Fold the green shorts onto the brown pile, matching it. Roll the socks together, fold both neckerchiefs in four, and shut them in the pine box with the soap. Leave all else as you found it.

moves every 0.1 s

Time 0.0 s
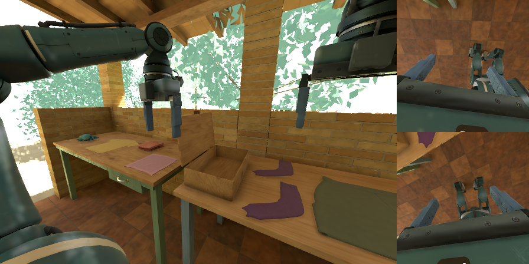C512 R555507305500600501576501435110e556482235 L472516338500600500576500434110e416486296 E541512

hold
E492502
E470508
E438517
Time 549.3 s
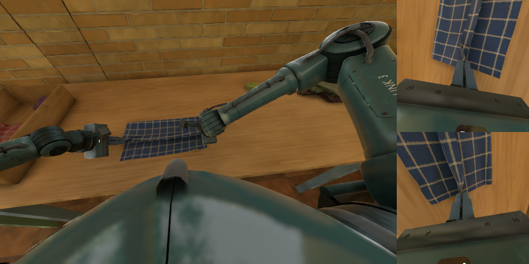C552 R502612343493584554489446583002e569526324 L418612329527579555511554417002e362542242 E492552

R503511476 L503511476502500500500
R503508478502500500500e495508502 L503508479502500500500
R502505483e495504502 L502505483502500500500
R501504488501500500500 L501503488
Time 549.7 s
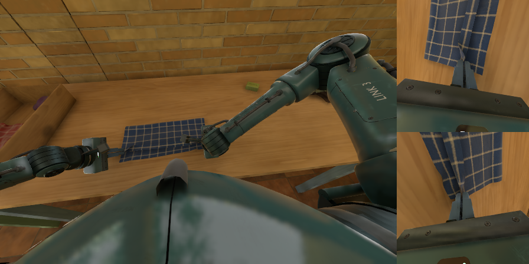C552 R503616334492582556489443581002e567531325 L419616320527577558511557419002e362542236 E492552

R501502494 L501502494
hold
hold
L500500500
hold
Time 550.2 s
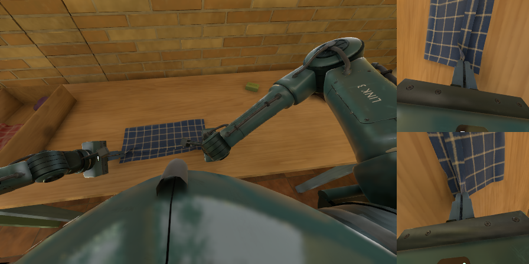C552 R503617332493582557489443581002e566532325 L420617319527577558511557419002e362542235 E492552

R500499501501499502500 L500499500501501499500
R499498502502498503500 L500498501503503497500
R499497503503496504500 L500497501504506494500
R499496504504495506500e518505496 L501496501505508492500e500498495
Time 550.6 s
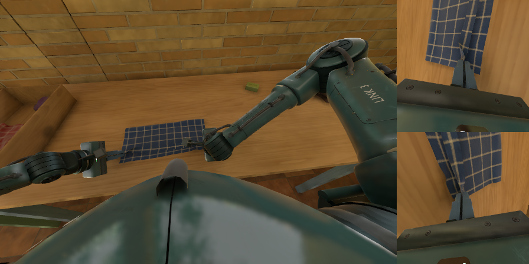C552 R503616333488580559489440579002e569532325 L420616319533574559510559420002e362541233 E492552

R499495505504495507500e523511494 L501495502506507492500e500498493
R499495504503496506500e520510495 L501494501506506493500
R499495504503496505500 L501496500505506494500
R499497503503497504500 L500496502504505494500
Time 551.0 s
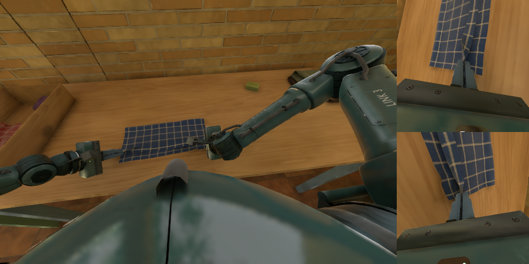C552 R502613335477575561489435575002e577534323 L420613319547564561509565424002e362539231 E492552

R499497503503497504500 L499497501503505495500
R499498502502497504500e512506495 L500497501503504496500e500500498
R500497502502497504500e515509494 L500498500504505496500e500500499
R499496503503496504500e516510493 L501497501505506495500e500501500
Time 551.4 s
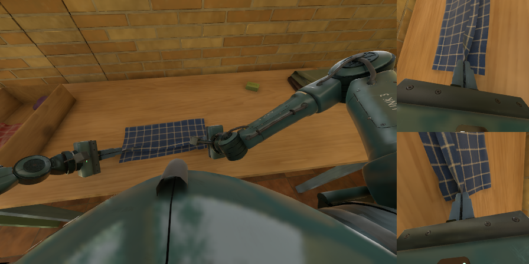C552 R502612336470572563490432573002e582537321 L420612320555558560509568427002e362539230 E492552

R499495504503496505500 L501495501505506493500
R499497503503497505500 L501495501504505494500
R500497502503498503500 L501496501504504495500e500506498
R500498501501498502500 Le501507496
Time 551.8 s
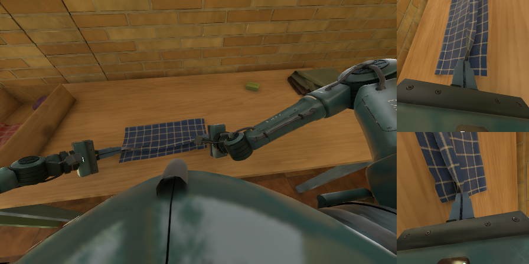C552 R502610337463567564491428569002e587539318 L420610320563549560509572431002e362541230 E492552

R500500501500499501500
hold
R500500500
hold
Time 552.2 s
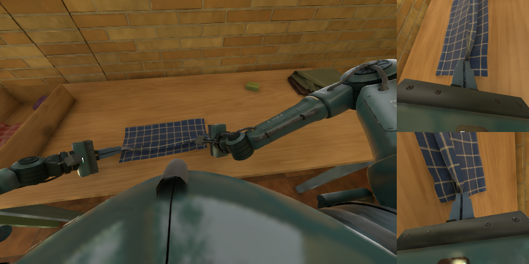C552 R502610337461566564491428569002e588539318 L420610320564548559510572431002e362542229 E492552

R500500498 L500500498
R500501496499500500500 L500501496499500501500
R501503493498500499500 L500503494498499501500
R502504490497500499500 L500504492497498501500
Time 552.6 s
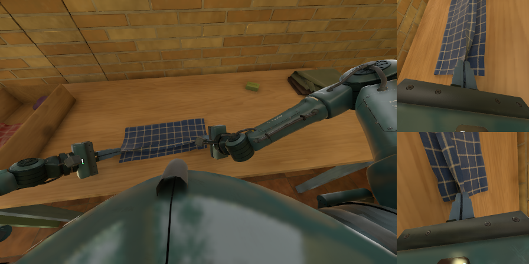C552 R502611335462568563490430570002e588539318 L420611319563550559510571430002e362541229 E492552

R503505488497500500500 L500505490496498502500
R503505488497500500500 L500504489496498502500
R502504491 L500503491497498502500
R501503493498500500500 L500503493
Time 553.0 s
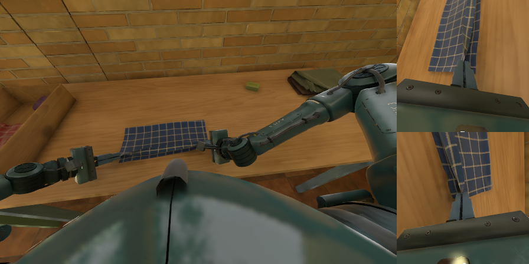C552 R503613331462570560490432573002e588540317 L420613314560555558510567427002e362539227 E492552

L500502496499499500500
hold
R500500500
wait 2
R500501500499501498500 L501503499498499502500
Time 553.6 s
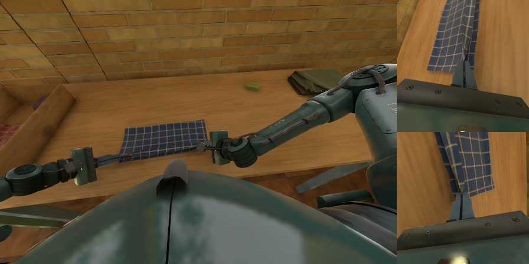C552 R503613330462571559490433574002e589541317 L420613314560555558510567426002e362539226 E492552

R500504500497502497500 L501505500496497504500
R499505501496502497500 L502505500495496505500
R499505501496502497500 L502504499495496504500
R499505500496502496500 L502504499495496504500
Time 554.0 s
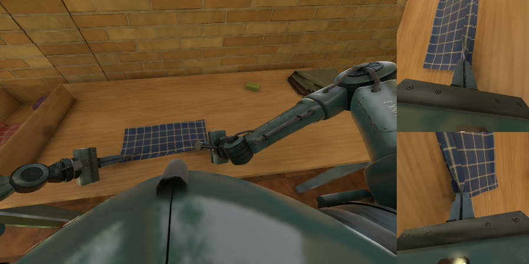C552 R503615330467575557489437577002e586540319 L421615313553562557510563423002e362539227 E492552

R499505501496503496500 L502505499495496504500
R499504501497502497500 L501504501496496504500
R500502500498501499500
hold
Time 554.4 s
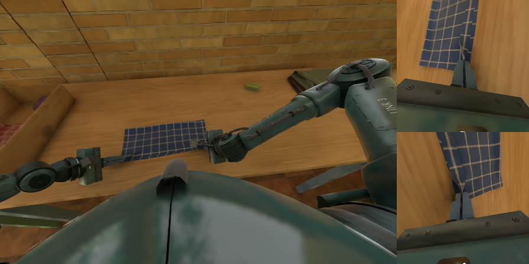C552 R503617330472579554489441580002e583539320 L422616313547568556511559420002e362540228 E492552

L499500500
hold
hold
R500499501500500500510 L500499500500500500507
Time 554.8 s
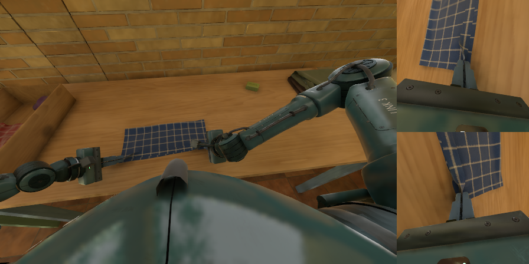C552 R503617330471579554489441580002e583539320 L421616313547568556511559420002e362540228 E492552

R500498501500500500515 L499498500500500500515
R500497501e499494501 L499497501
R500497501500500500513 L499497501500500500514
R500497501 L500498501
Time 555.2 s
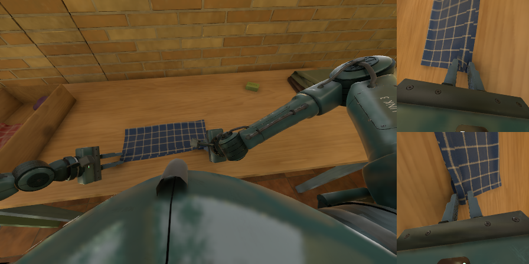C552 R503616331471579554489441580025e583538320 L421616314547568556511559420025e362540228 E492552

R500498501 L500498501
hold
R500499500
hold
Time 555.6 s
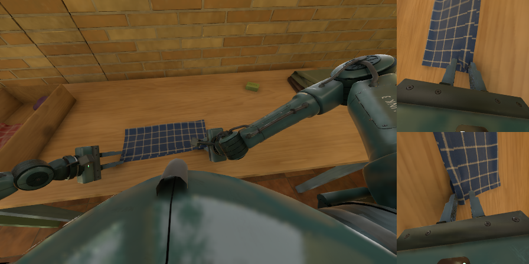C552 R503615331471579554489441580026e583537320 L421615314547568556511559420026e362539228 E492552

hold
R501500494500500499500 L499500494499499501500
R502500487499501499503 L499500487499498502503
R503500480499501499500 L500500480498498503500
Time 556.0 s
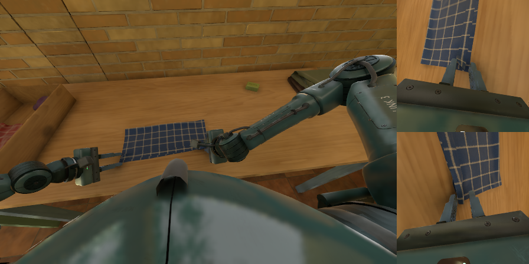C552 R503615328472580554489442581029e583538320 L421615311546569556511558419029e362538226 E492552

R504499477498501498500 L500500477497498503500
R504499482497501497500 L500499482496497504500
R504498490496501497503 L500497490495496505503
R504495496495502496500 L501494497494496507500
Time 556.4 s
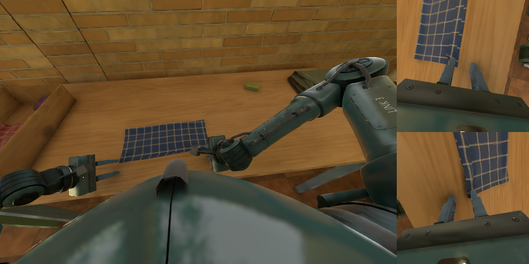C552 R505614321476583551488446583032e581539321 L421615304539575554511554417032e362535222 E492552

R504490499494502496500 L501490500493495508500
R504485500493502496500 L503485501492495507500
R505480500493502496503e502476498 L505480501492495507503
R504476501493502496500e503474497 L508476501491496507500
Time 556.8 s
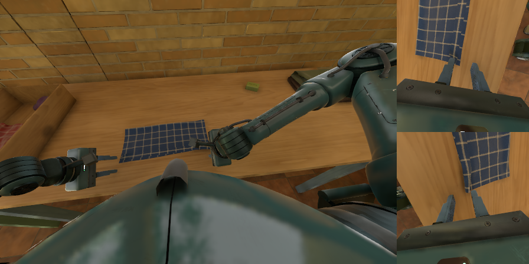C552 R507608321483588543488454588035e582531321 L422608304526584547512546412035e362536224 E492552

R504474502494502496500e505475496 L508474502492496507500
R504477502495501497500e505478495 L507477502494497506500
R504484502496501498500 L505484501495497505500
R502492501 L503492500
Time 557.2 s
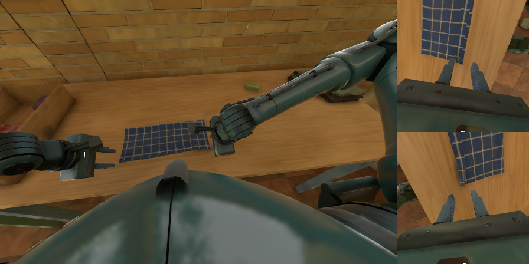C552 R509598321488592537488462592035e584521319 L425598305516590540512538408035e361539232 E492552

hold
L500500500
hold
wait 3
L500501501
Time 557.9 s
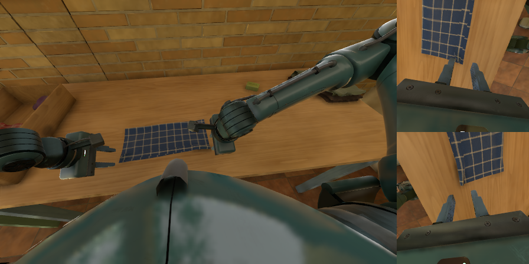C552 R509598321488592536488462592035e584521319 L425598305515591539513538408035e362539233 E492552

hold
hold
hold
R499500504499497499500 L502500500500499499500
R498500508499494499500 L504500501499497499500
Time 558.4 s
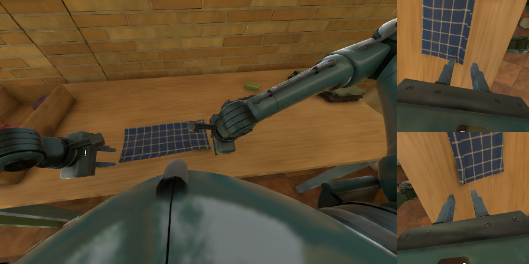C552 R508598322488593535486463592035e584521319 L425598305516591539513538408035e362539233 E492552

R498500512498491499500 L506500502499495499500
R497501515497488498500 L508499504499493499500
R496501518497485498500 L511500504498491499500
R496501520497483497500 L514500505498490498500
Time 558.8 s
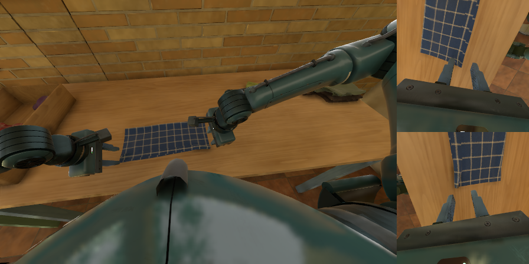C552 R507598328485594530469467589035e586520318 L429598306513591539523535409035e362542239 E492552

R496501520496482497500 L515500506498490498500
R495502519496482497503 L515500506498490498503e507516525
R496502519497482497500 L517500507498490498500
R497502518497482497500 L518501507498490498500
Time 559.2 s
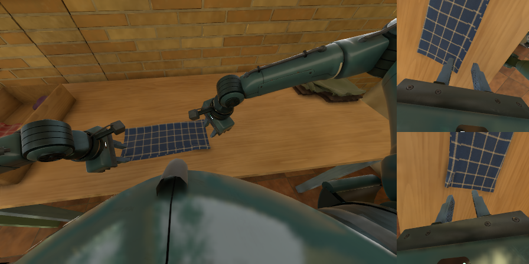C552 R505599336483597520445474580038e585520318 L435598309510592538538531413038e365549250 E492552

R497502518496482497500 L519500507498490498500
R497502517496482497500e492500504 L519500506498490498500
R497502516496482497500 L519500507498490498500
R497502516497482497500 L520501508498490498500
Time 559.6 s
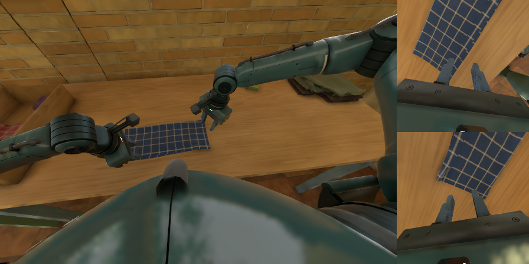C552 R504600344484598509425481564038e582521320 L444598312507593536551528419038e371555263 E492552

R498503515497482497500 L522501508498490498500
R499503514496482497500 L522500508498490498500
R498502513496482497500 L522500508498490498500
R498503512497482497500 L523500508498490498500
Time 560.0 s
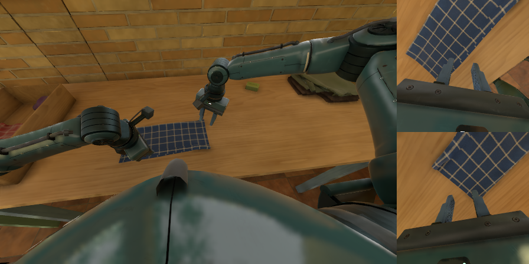C552 R503601350487599500410488542038e577524322 L453598315505594534564523427038e379560275 E492552

R498503512498485497500 L524501508498487498500
R499503512498489498500 L524501508497484497500
R499503512498490498500 L525502509497483497500
R499503511498491498500e488502503 L527503509497483497500
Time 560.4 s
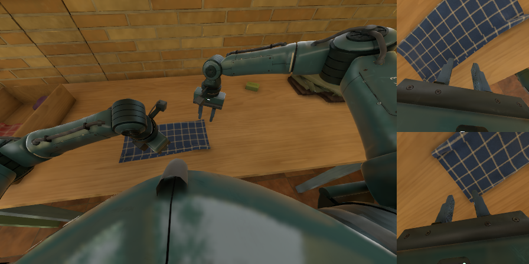C552 R502602355491599494403493525038e571527324 L463599319501595531579518442038e391564286 E492552

R499504510498491498500e487502503 L528505509497483496500e531506520
R499503510499491499500 L529506510497482496500e529497521
R499504510499491499500 L531506511497482496500e531492522
R499504510498491498500 L533506511496482496500e531492520
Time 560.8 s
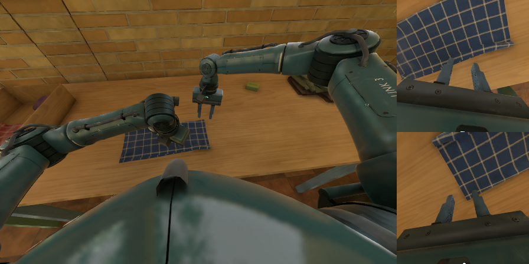C552 R502604359494599490401495512038e566528325 L476601323499596526593511464038e405564295 E492552

R499505509498491498500 L533507512496482496500e534498516
R498505508498492498500 L534508512497483497500e535505512
R499505508499492498500 L536509512497483497500e537508509
R499505507499491499500 L535509512497483496500e537506507
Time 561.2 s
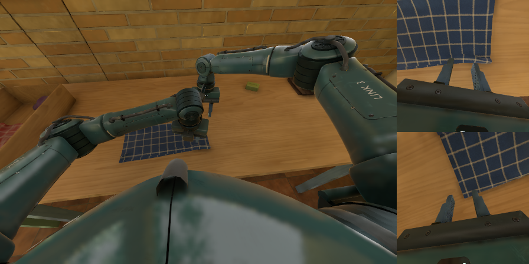C552 R501606363499599487400498499038e560531326 L491605329497598520599505489038e420565301 E492552

R500504506498492499500 L533508511497484496500
R500504505498493499500 L529507510498486497500
R500503503499495499500 L522505507499490498500
R500503502500496499500 L515503505499493498500
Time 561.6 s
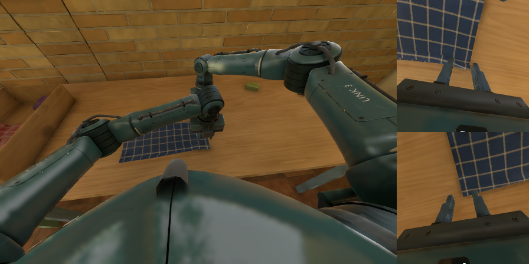C552 R501608365501599484401500488038e556533326 L503608333497599516599501510038e434567302 E492552

L508502503
hold
hold
hold
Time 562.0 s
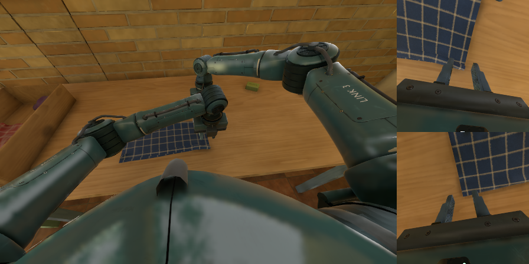C552 R501608365502599485401500486038e555534327 L505608334498599515599500513038e436567303 E492552

R500506500 L500506500
R500513499 L500513500
R500516499 L500516499
R500516499 L500516499
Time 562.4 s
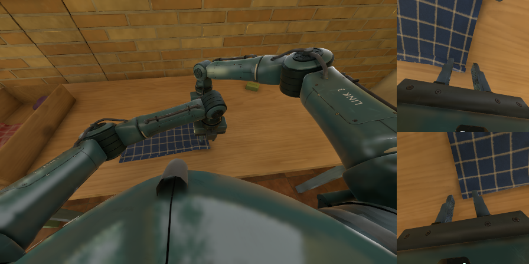C552 R501613365502599485401500486038e555536327 L505613334498599515599500513038e436569302 E492552

R500516498 L500516500
R501515499 L500515500
R501509500 L500509500
R500503500
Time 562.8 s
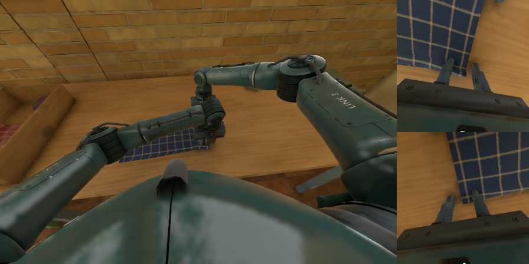C552 R501618364502599485401500486038e554540326 L505618334498599515599500513038e436571300 E492552

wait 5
L500500499
hold
L500500500
hold
hold
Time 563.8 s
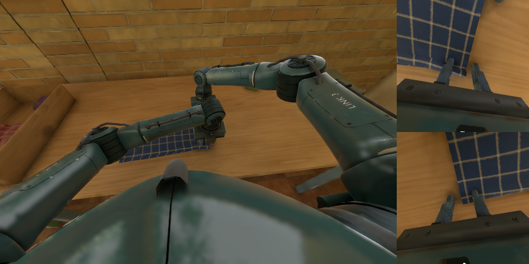C552 R501618364502599485401500487038e554540326 L505618333498599515599500513038e436572300 E492552

R500502500 L500502500
R500504500 L500504500
hold
hold
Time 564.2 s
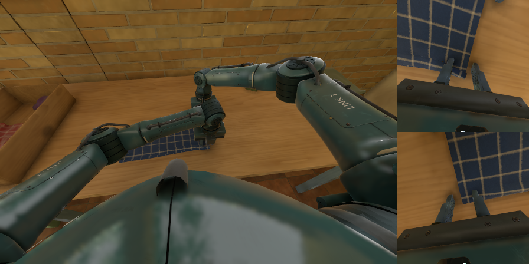C552 R501619364502599485401500487038e554540326 L505619333498599515599500513038e436572300 E492552

hold
R500502500 L500501500
L500503500
R500502500500500500503
R500503500500500500503
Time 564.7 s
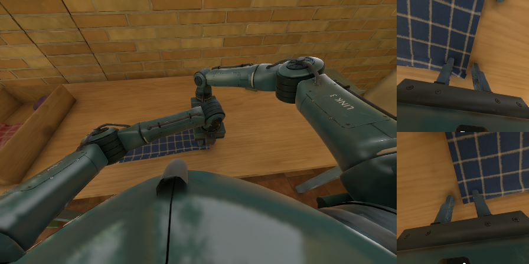C552 R501620365502599485401500487041e554541326 L505620334498599515599500513038e436572300 E492552

hold
L500502500
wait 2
R500499500 L500499500
R499496500 L499496500
R497496499e497496501 L496496500
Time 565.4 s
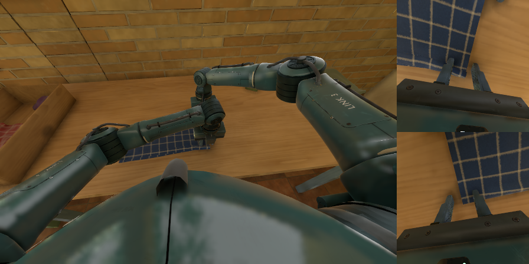C552 R501618364502599485401500487041e554540326 L505618333498599515599500513038e436572300 E492552

R495498499e494497501 L495498499
R496503500e493500501 L496503499
R499506500 L498506500
L500505500
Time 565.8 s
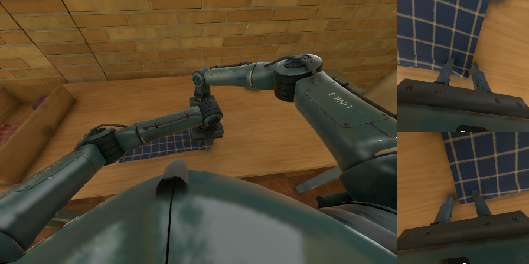C552 R500619364502599485401500487041e552540327 L504619333498599515599500513038e434572300 E492552

L500502500500500500503
R500502500
hold
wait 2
R499502500499500500492 L498502500500500500492
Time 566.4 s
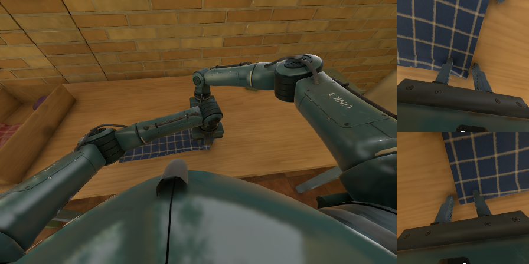C552 R499619364502599485401500487041e553540327 L504619333498599515599500513041e434572300 E492552

R497502499499500500485 L497502500500500500485
R496502499 L496502499
R497502500500500499489 L496502499500500500490
R497502500 L496502499500500500494
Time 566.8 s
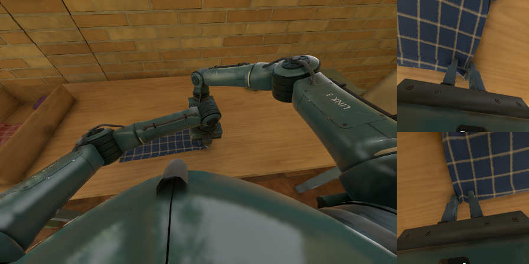C552 R498619364502599484401500486020e551540327 L502619333498599516599500513023e433572300 E492552

R497502500500500499493 L496502500500499500490
R496502499500500500500 L496502500
R496502499500500500494 L496502499500500500493
R496502499500500500494 L495502499500500500493e495498500
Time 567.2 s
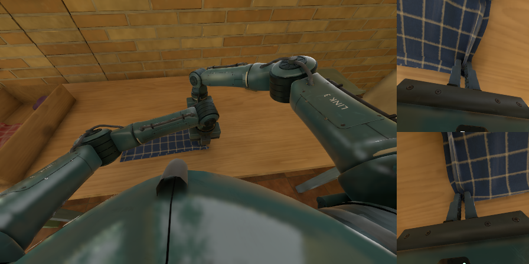C552 R496619364502599484401500486005e550540326 L500619333498599516599500514005e431573299 E492552

R497502500 L496502499
R498502500 L497502500499500500495
hold
hold
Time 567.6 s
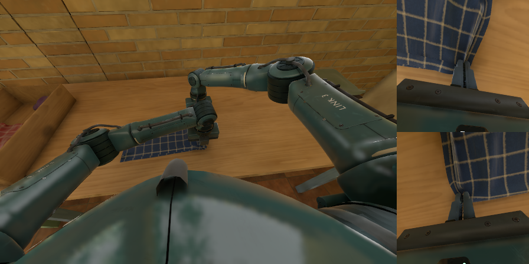C552 R495620364502599484401500487004e549541326 L500619333498599516599500513002e430572299 E492552

hold
hold
R498498500 L498498500
R496494500 L496493499
R494487499500500500495 L494487499
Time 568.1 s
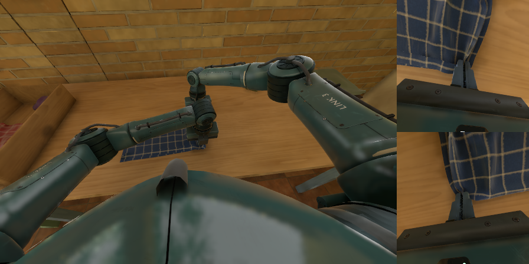C552 R494618363502599484401500487003e548540326 L498618332498599515599500513002e429572299 E492552

R492481498 L492482499
R488478499 L489478499
R485477498 L486477498
R483477497 L483477497
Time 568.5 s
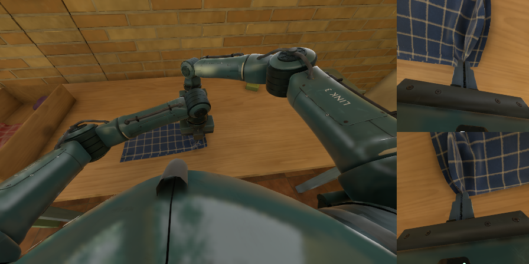C552 R489608363502599484401500486002e546536326 L493608332498599515599500513002e425569300 E492552

R481478497 L482478496e482483504
R479479497 L481479496e479477505
R479480497 L479480496e477476503
R479480496 L479480496e477477501
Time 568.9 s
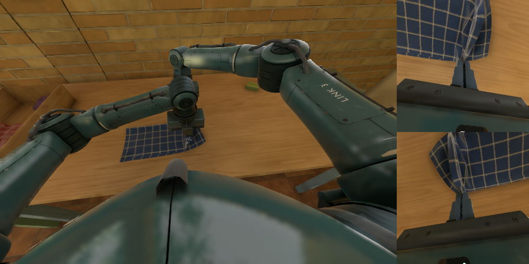C552 R480599361502599484401500486002e540532326 L485599330498599516599500513002e416561301 E492552

R479481496 L479481496e479481499
R481483497 L481483496e481482498
R483486498 L483486497e482481498
R487490498 L487490498e487486498
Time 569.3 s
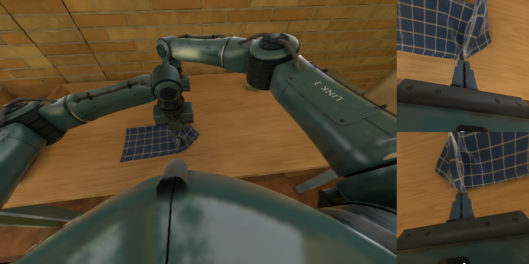C552 R473592360502599484401500486002e532529324 L477592328498599516599500513002e407552301 E492552

R491493498 L491493498
R495496500 L495496499
hold
hold
hold
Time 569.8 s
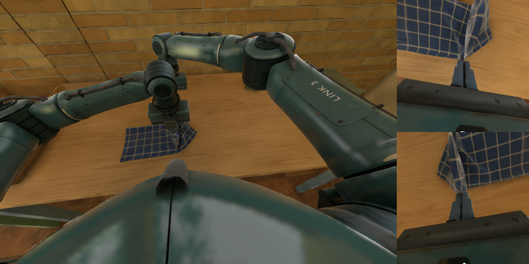C552 R471591359502599484401500486002e529529323 L475591328498599515599500513002e405550300 E492552

hold
R501500500 L501500500
R504500500500501500500 L504500500 B501501502
R507500500 L507500500500501500500 B501502505
R511500500500501500500e513494503 L509500500500502500500 B502504507
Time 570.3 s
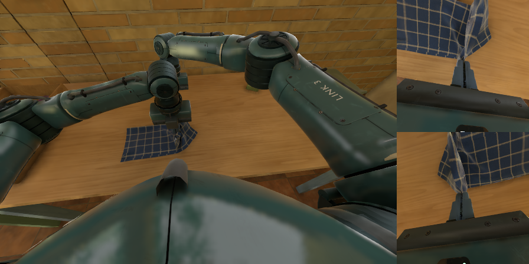C552 R472591359502599484401500487002e532529324 L476591328498599515599500513002e406550301 E492552

R514500499500502500500 L511500499500502500500 B502505509
R517500499500503500500 L514500499500502500500 B503506512
R520501499500503500500 L517500499500503500500 B504507514
R523500499500503500500 L520500499500503500500 B505508516
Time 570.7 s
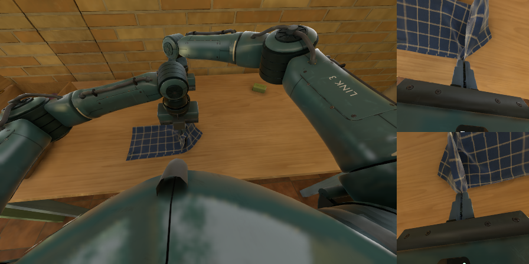C552 R479591359501599485400500491002e540527325 L482591327498599515600500509002e411551303 E492552

R526500498500504500500 L522500499500503500500 B505509517
R529500497499504500500e530493501 L524500498500504499500 B505510519
R531500496499504500500 L526500496501505499500 B505511521
R531500496500504500500 L527500496501505500500 B505511522
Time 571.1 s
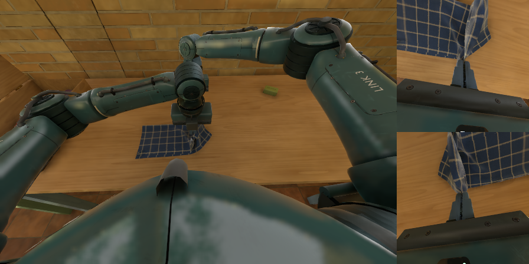C552 R492591358500599484400500497002e554524326 L493591326500599516600500503002e420551306 E492552

R533500495500504500500 L528500496500504500500 B506511523
R534500494499505500500 L529500495500504500500 B506512523
R534501494499505500500e533494493 L529500494500505500500 B506512523
R533500493500505499500e531494492 L528500494500505500500 B506512524
